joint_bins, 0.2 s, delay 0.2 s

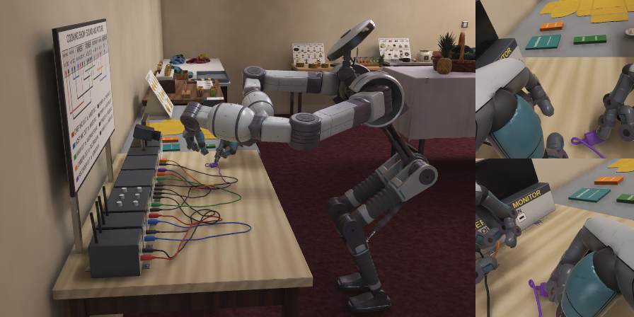R joints 130 10 -110 106 -144 94 -4, 777 154 33, 60 40 -69, 55 -83 0, 0, tips 30 55 100, 26 57 152, 9 54 93. L joints 117 42 -77 71 117 -73 -30, 854 184 75, -30 -17 -94, -50 87 0, 16, tips 24 -33 133, 26 -84 135, 9 -55 93. Torso joints 290. Base. Camera 864 2251 702, -8 -95 -30, -100 8 0

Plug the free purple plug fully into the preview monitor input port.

127 128 127 128 127 128 128 0 128 128 128 128 128 128 128 128 128 128 128 128 128 128 128 128 34 128 128 128 128 128 128 128 128 128 128 128 128 128
